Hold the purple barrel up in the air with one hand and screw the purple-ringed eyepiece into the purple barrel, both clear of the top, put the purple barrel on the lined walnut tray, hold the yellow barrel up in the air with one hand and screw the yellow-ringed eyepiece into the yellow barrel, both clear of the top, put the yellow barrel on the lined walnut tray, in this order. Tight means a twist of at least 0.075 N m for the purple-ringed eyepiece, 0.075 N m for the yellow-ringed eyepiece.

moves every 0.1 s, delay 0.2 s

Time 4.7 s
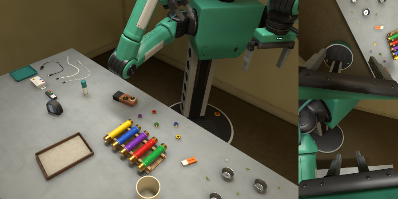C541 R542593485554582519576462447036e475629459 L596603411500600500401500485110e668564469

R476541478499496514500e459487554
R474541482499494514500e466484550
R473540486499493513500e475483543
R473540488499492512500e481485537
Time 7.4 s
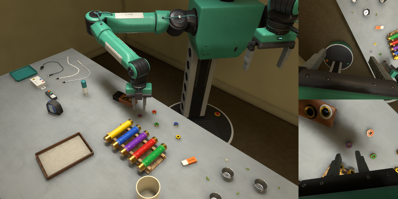C541 R492682446500600500600500502036e439611521 L597603411500600500401500485110e669563468

hold
hold
R501502502
R502507503
R502514504
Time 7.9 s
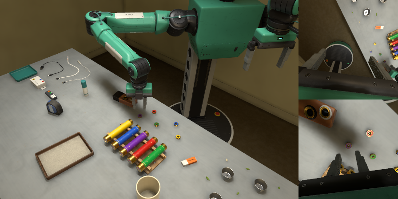C541 R492682447500600500600500502036e439611522 L597603411500600500401500485110e669563468

R502519504
R501520503
R501518502
R501514502
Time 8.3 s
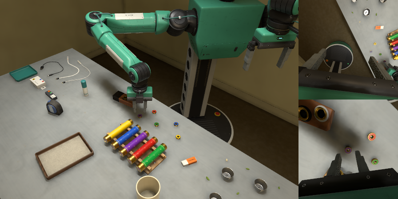C541 R493689448500600500600500502036e439612521 L597603411500600500401500485110e669563468

R501510501
R501506501
R500503501
R500501501
